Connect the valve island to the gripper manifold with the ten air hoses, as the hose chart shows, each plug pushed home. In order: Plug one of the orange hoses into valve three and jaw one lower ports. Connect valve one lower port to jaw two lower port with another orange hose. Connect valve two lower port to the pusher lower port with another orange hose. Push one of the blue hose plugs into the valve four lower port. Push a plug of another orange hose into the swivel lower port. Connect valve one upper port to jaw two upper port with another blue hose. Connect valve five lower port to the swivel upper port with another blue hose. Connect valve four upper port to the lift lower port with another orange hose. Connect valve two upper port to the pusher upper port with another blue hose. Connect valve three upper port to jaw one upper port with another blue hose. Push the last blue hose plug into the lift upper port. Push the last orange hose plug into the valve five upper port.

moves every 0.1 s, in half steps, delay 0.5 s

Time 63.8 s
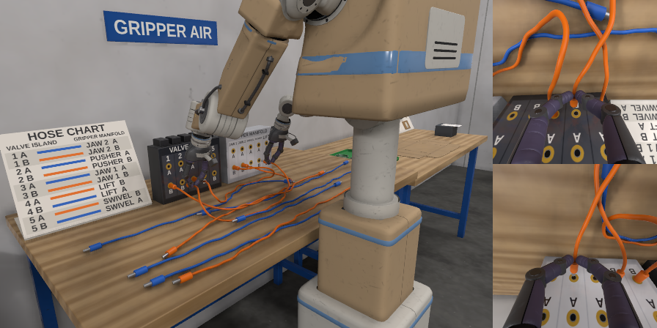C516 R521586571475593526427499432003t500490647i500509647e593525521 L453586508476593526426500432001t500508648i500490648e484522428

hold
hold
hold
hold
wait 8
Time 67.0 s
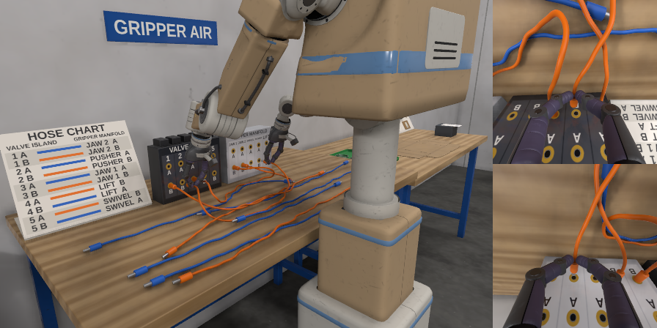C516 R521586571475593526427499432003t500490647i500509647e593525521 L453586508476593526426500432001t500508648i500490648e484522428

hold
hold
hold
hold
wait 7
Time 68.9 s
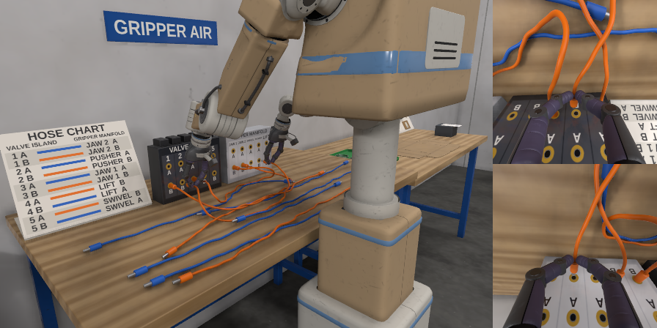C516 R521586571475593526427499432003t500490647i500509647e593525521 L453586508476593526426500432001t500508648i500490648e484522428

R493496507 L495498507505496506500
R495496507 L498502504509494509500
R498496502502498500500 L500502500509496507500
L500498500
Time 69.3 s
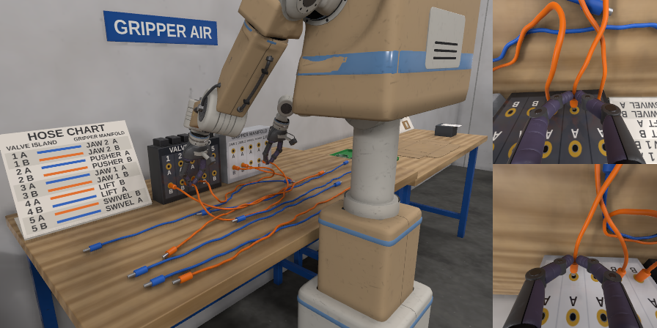C516 R520586572475593526427499432003t500490647i500509647e592524522 L451584509476593526426500432001t500508648i500490648e484521429

Lt500488495i500515494
Lt500487494i500517492
L500498502t500485493i500520491
R496496502 L498500504504500504500t500484492i500522489
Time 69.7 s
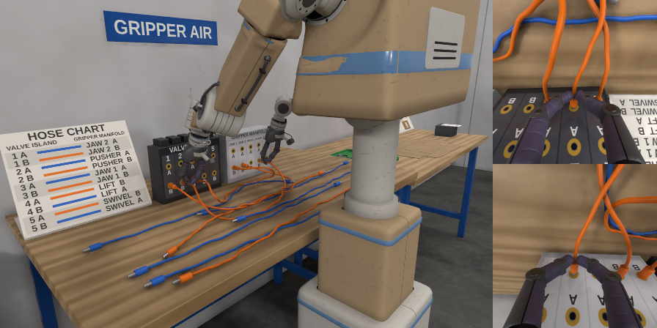C516 R518586574475594526427500432003t500490647i500509647e589521524 L450585510472592529428500430001t500508648i500490648e483520429

R494496505 L497502506507498505500t500482491i500525488
R493496507 L495500507
R491496511 L491498509502498502500t500483492i500523489
R489494511 L491498511i500524488
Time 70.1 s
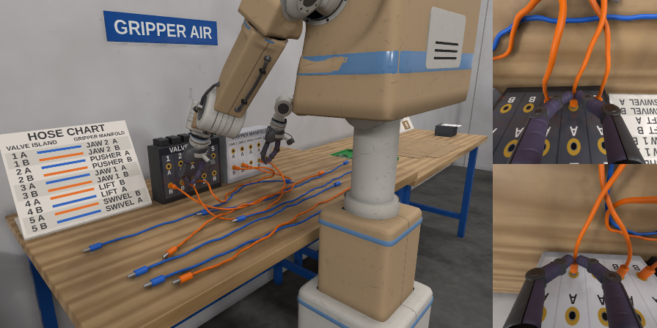C516 R518586574475593526428500431003t500490647i500509647e589521524 L450585510471591530428500430001t500508648i500490648e483521428

R489494509500500502500 L489494511t500484492i500522489
R487492511 L487492513t500488495i500516493
R487492513 L487492513t500490496i500513495
R487492513 L485494513
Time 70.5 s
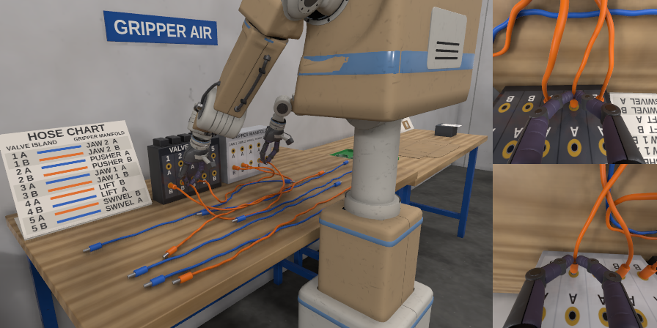C516 R517586575476593526428500431003t500490647i500509647e588520525 L449586512469590531429500430001t500508648i500490648e483521428

R485494513 L485496513
R487496511 L491498511
R496498502 L496498502
R500496498 L500498500
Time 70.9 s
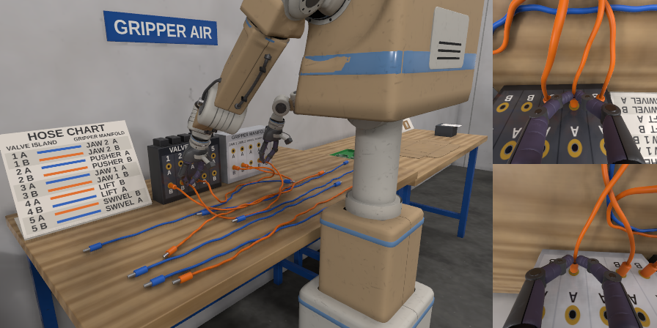C516 R516586576476594525428500431003t500490647i500509647e585517526 L449586512469590531429500430001t500508648i500490648e483519430

R502496496 L502498498
R505496493 L503498494
R507496491 L507496491502500502500
hold
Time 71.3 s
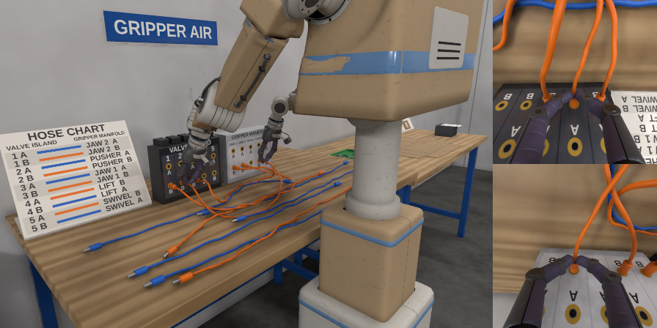C516 R516586577476594525428500431003t500490647i500509647e584516527 L448586513469590531429500429001t500508648i500490648e483518431

L505498493t500489495i500515494
Lt500488495i500516493
R505496493
Lt500487494i500517492
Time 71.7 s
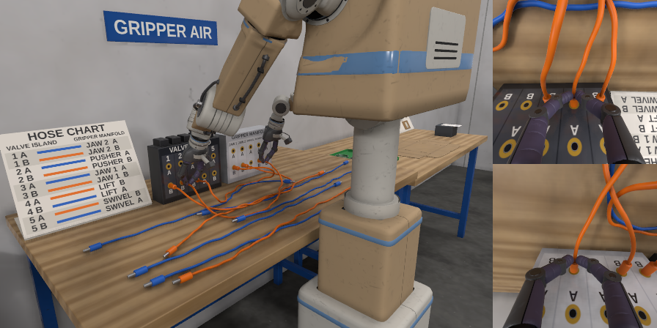C516 R516586576475593526428500431003t500490647i500509647e586519526 L448586513468589532429500429001t500508648i500490648e483520429

Ri500490496 Li500518492
R504494496t500504498i500494497 L502496496t500491495i500514493
R502492496t500497499i500502499 L502492496t500502497i500502496
R505480491t500491500i500509500 L507480491t500511498i500492498
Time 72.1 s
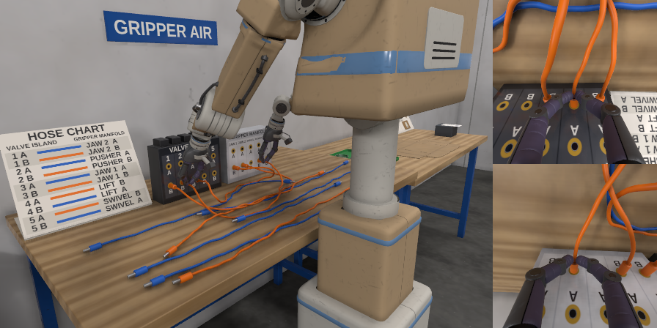C516 R516586576475593526428500431003t500490647i500509647e588520525 L449586512468589532429500429001t500508648i500490648e483521428

R513464485t500490500i500511500 L512464483t500512499i500490499
R531462471498510500500t500492500 L520462460500492498500t500511500i500489501
R552472455496522500500i500505500 L526472435499484494500t500505500
R572486449492536501500 L519488406499472492500t500501500i500498500
R586496450490546499500 L506498385499462488500
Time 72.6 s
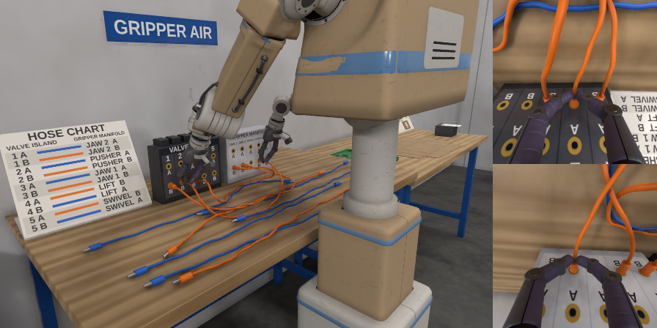C516 R516585576475593526428500431004t500489646i500509646e588520525 L449585512468589532429500429002t500509646i500490647e483521428

R588504454488552499500 L496504374499454486500
R583508458488554499500 L492508374499448484500
R579510463486556499500 L493512376498446482500
R573510467486554499500 L493512384498446482500
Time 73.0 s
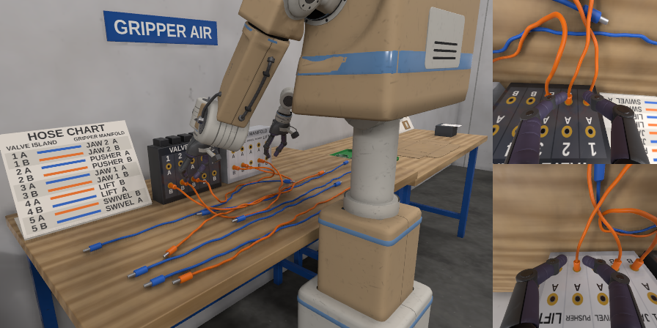C516 R524579569477594527421498439024t500479646i500520647e594526520 L453579502468590530435502424024t500521646i500480647e484526419

R573512467488554499500 L494512386497444484500
R569512468488554497500 L494512390497446484500
R571512467488554497500 L494512386496444482500
R571510467488554499500 L494512386498444482500
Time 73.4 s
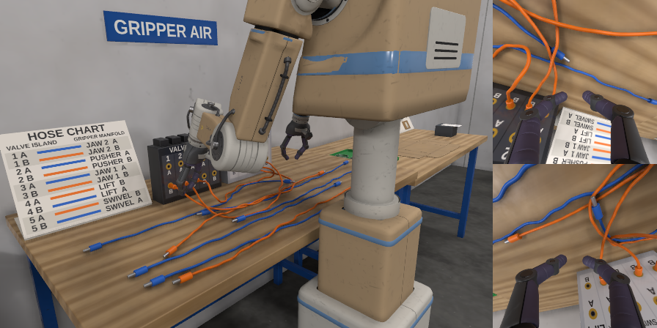C516 R542580560486596526404494473024t500479646i500520646e604534508 L452580476469593519465508407023t500520646i500480647e492534403

R577512465488554499500 L493514380499444484500
R577512465488552499500 L493514378497446484500
R581512464488552499500 L493514376497450484500
R587514462490550499500 L493514380497456486500
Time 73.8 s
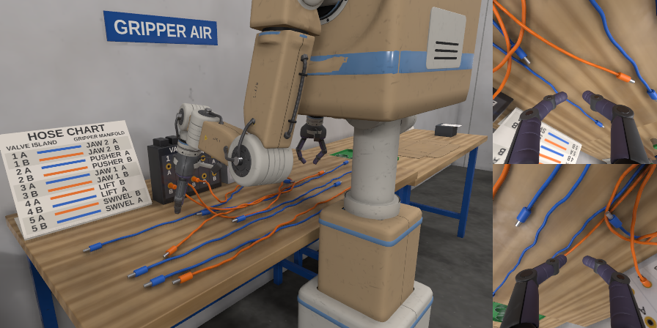C516 R558583553496598520401493513024t500479646i500520646e611537500 L451583452476597508504509400023t500520646i500480647e501538393

R585514462492544499500e542498454 L496512392497466490500
R577512465492534499500e536496457 L497510406497474492500
R560508472496520498500 L497508428497484494500
R544506480 L497506448
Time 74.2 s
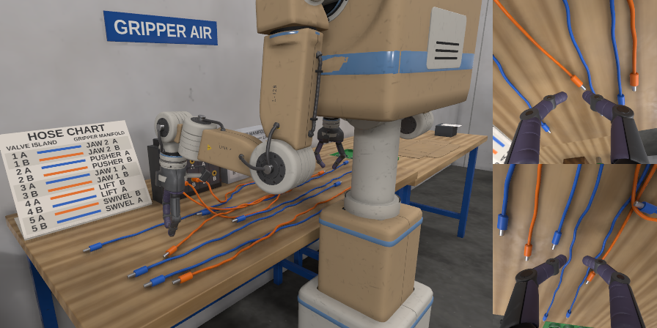C516 R574586545502599511414496551024t500479646i500520646e619539492 L449586426488599500543505410023t500520646i500480647e511539388

R525502490 L499502470498498500500
hold
R502498500500500500500
R502498500
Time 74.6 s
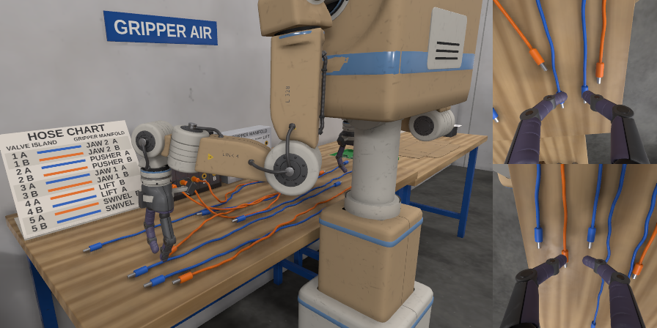C516 R592589538504600504432500574024t500479646i500520646e627539481 L448589404495600497563501422023t500520646i500480647e516539388

hold
hold
hold
hold
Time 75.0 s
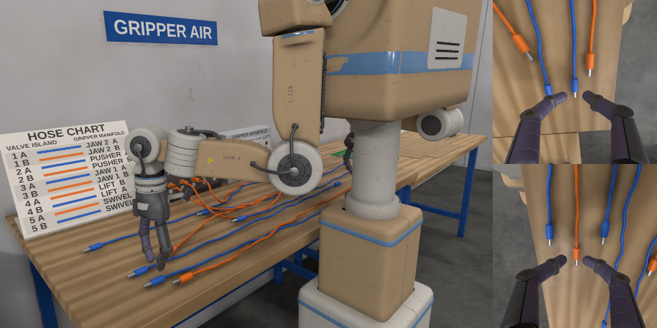C516 R596589536505600504434500575024t500479646i500520646e630538477 L448589399496600497564500423023t500520646i500480647e516539388

hold
R500500500 L502498502
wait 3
R494506497509498491500t500501500i500498500 L509506505491500511500t500499500i500502500
R485516493518494480500t500505499i500492498 L515516515482500522500t500495499i500507498
R487524489524494476500t500502499i500497499 L520520518478502528500t500498499i500503499
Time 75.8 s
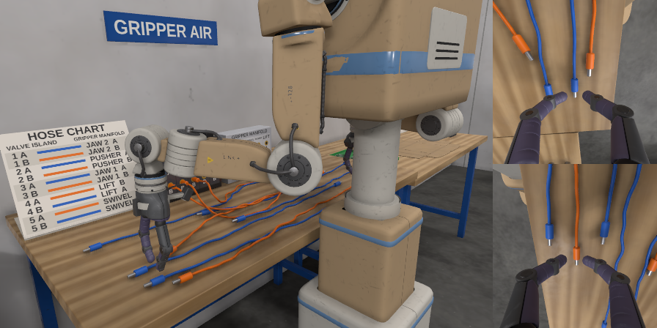C516 R596590536505600504434500575024t500479646i500520646e630538477 L448590399496600496564500424023t500520646i500480647e516539387

R491524489524494476500t500507498i500490497 L520522516480502528500t500493498i500510497
R495526492518494480500t500501500i500498500 L517528510484502522500t500499500i500502500
R498526496513496487500t500506499i500492498 L512532505489502515500t500495499i500508498
R498522498506498495500t500497501i500505502 L506524501495502509500t500503502i500495502
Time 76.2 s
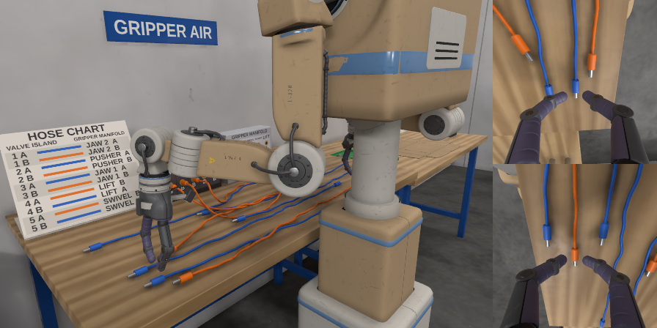C516 R594591536509599508433500574023t500480646i500519646e632537479 L448591400491599492565499424022t500520646i500481647e517539385

R500516498502500500500t500502501i500499502 L506516499t500498501i500501502
R504508498t500502501i500500502 L504508500t500498501i500500502
Rt500503501i500497501 Lt500496501i500503501
Rt500504500i500495500 Lt500496500i500505500
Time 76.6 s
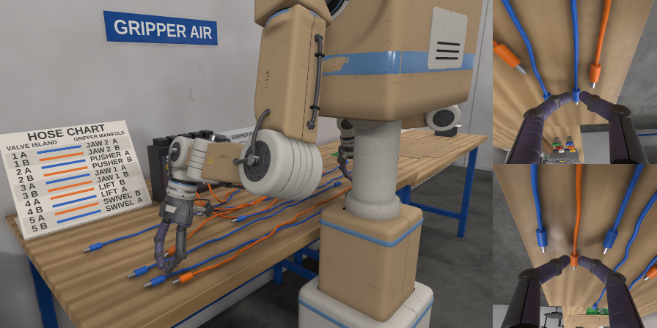C516 R593596535525594524430500571011t500485645i500512645e643534499 L451596403473594477564500423010t500515645i500488645e506532361

R500498498t500504500i500495500 Lt500495500i500505500
Rt500505500i500495500 Lt500494500i500505500
Rt500503500i500499500 Li500506500
Rt500506497i500491496 Lt500493499i500507499
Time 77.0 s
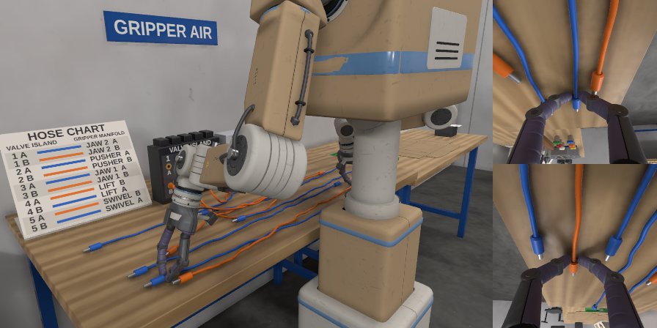C516 R593600535526593526429500571008t500487646i500512646e642533503 L452600403471593476563500423008t500513646i500488647e501530359

Rt500507497i500489495 Lt500492499i500508499
L500502498t500495498i500505498
Lt500490495i500513494
Lt500489495i500514494
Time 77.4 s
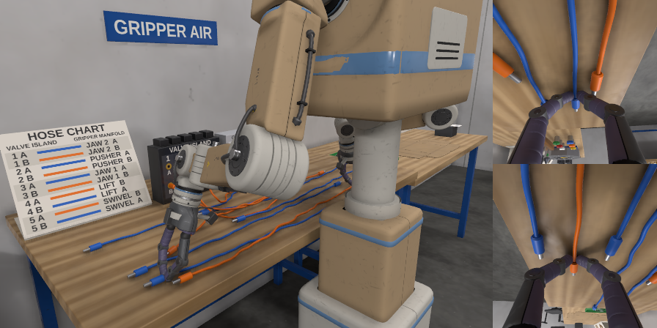C516 R593599534526593526429500571003t500489647i500509647e642533503 L452599403471593476563500422003t500510647i500491648e501530359

hold
hold
R500482500 L500484500
R498466502500496500500 L501466506500502500500
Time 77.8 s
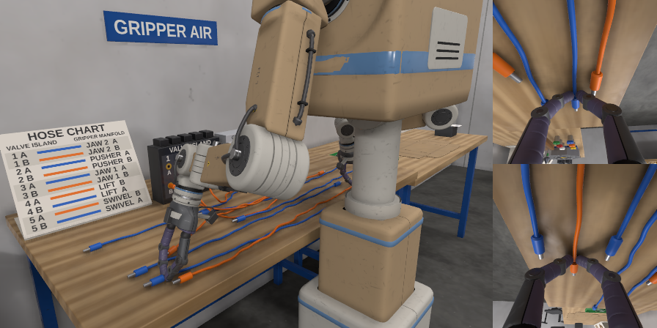C516 R593599534526593526429500571003t500490646i500509647e642533503 L452599403471593476563500422002t500510648i500491649e501530359

R483458510500482500500 L502456526500514502500
R467460517502466500500 L505458550500530502500
R460468524504454500500 L504468566500544502500
R462480526504448498500 L503480572498552504500
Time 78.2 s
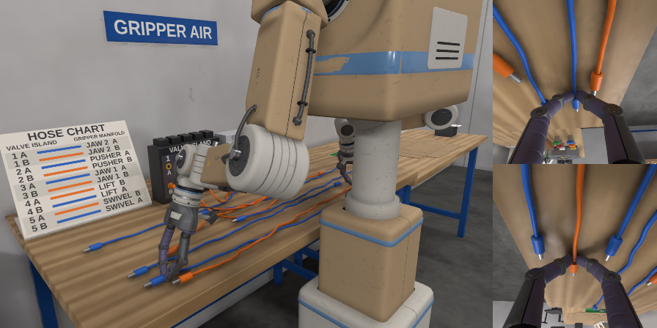C516 R593599534526593526429500571003t500490646i500509647e642533503 L452599403471593476563500422002t500510648i500492648e501530359

R464488521504446498500 L502488570498556504500
R464492521504444500500 L504492568500556504500
R464492521504444500500 L504494568500556504500
R462492524504444500500 L504492570500556504500
